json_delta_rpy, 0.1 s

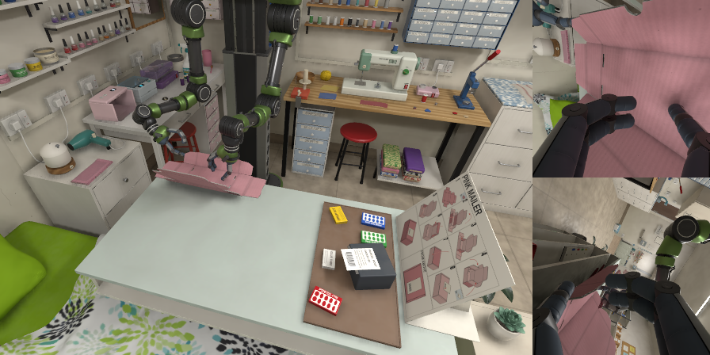R 403 -170 387, -8 98 -18, -51 11 85, 43, tips 0 -69 145, 12 -8 133, -12 -8 133. L 556 15 374, -2 -68 -73, 2 73 -68, 43, tips 0 68 144, 12 8 133, -12 9 133. Base. Camera 1513 447 1156, -76 -15 -63, -21 98 2

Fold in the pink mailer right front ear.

{"right": {"position": {"x": 1.1, "y": 3.0, "z": -0.1}, "grip": 0.35}, "left": {"grip": 0.45, "thumb": {"thumb_x": 0.0, "thumb_y": -3.0, "thumb_z": 1.7}}}
